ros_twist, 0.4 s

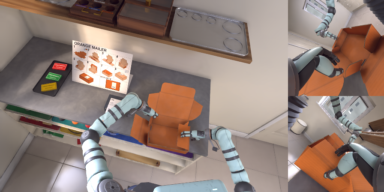R 470 -101 945, -1 38 -92, -3 92 38, 66, tips 13 0 104, 18 79 105, 3 79 106. L 537 144 984, 24 -19 -95, 14 98 -16, 20, tips 13 -23 104, 18 -56 105, 4 -55 105. Base. Camera 33 168 1967, 54 5 -84, 22 -97 9

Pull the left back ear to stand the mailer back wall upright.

right_twist: {linear: {x: 0.000, y: 0.000, z: 0.000}, angular: {x: 0.00, y: 0.00, z: 0.00}}
right_gripper: {position: 0.064}
right_thumb: {thumb_x: 0.000, thumb_y: 0.000, thumb_z: 0.000}
right_index: {index_x: 0.000, index_y: 0.000, index_z: 0.000}
right_middle: {middle_x: -0.001, middle_y: -0.001, middle_z: -0.003}
left_twist: {linear: {x: 0.019, y: -0.009, z: -0.102}, angular: {x: 0.02, y: -0.04, z: 0.00}}
left_gripper: {position: 0.020}
left_thumb: {thumb_x: 0.000, thumb_y: 0.000, thumb_z: 0.000}
left_index: {index_x: 0.000, index_y: 0.000, index_z: 0.000}
left_middle: {middle_x: 0.000, middle_y: 0.000, middle_z: 0.000}
cmd_vel: {linear: {x: 0.000, y: 0.000}, angular: {z: 0.000}}
